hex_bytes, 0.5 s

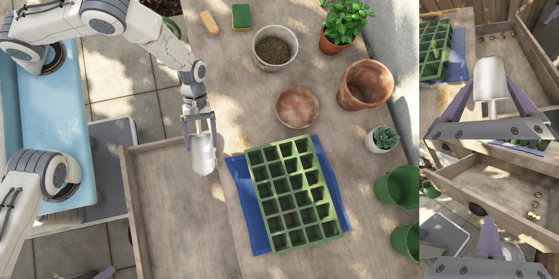R -316 1084 -159, 58 64 50, 64 0 -77, 0. L -30 1003 226, 10 69 -71, -99 0 -14, 72. Camera 1232, 0 97 24, 100 0 0

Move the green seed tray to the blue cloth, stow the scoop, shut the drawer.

7FF8007FF800800800F40A86B27BDA88C7FA791387
